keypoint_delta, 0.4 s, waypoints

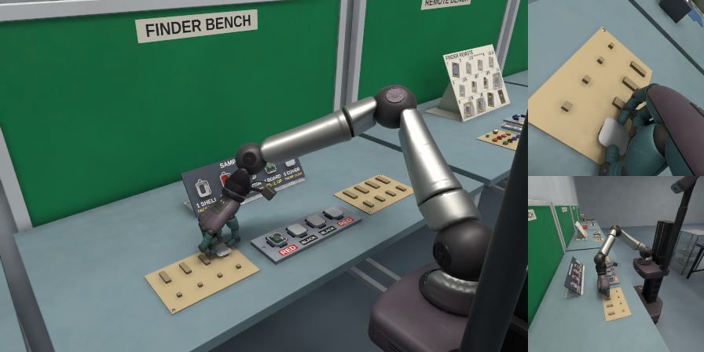R -112 618 807, 2 100 1, -78 2 -62, 17, tips 17 24 107, 17 68 108, 6 44 65, -10 42 58, -22 41 53. Base. Camera 625, -1 46 89, 100 1 0

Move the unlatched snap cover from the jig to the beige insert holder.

R500501500508499507491500493t500493499i499509499m500500508r501499506l501498506 B500500500
